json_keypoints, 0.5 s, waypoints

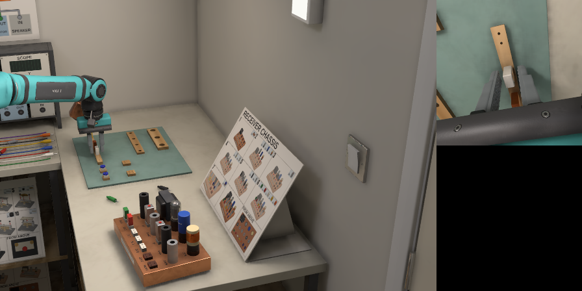R 634 -265 40, 0 0 -100, -42 91 -1, 26. Base. Camera -1236 -869 948, 90 8 -42, 9 -100 0
{"arm": {"points": [633.8, -264.3, 160.1, 643.9, -285.5, 40.2, 624.6, -244.0, 40.0]}, "base": [0.0, 0.0, 0.000]}

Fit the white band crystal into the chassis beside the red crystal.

{"arm": {"points": [634.7, -264.2, 159.3, 639.3, -273.8, 39.4, 630.9, -255.6, 39.3]}, "base": [0.5, 0.3, 0.000]}
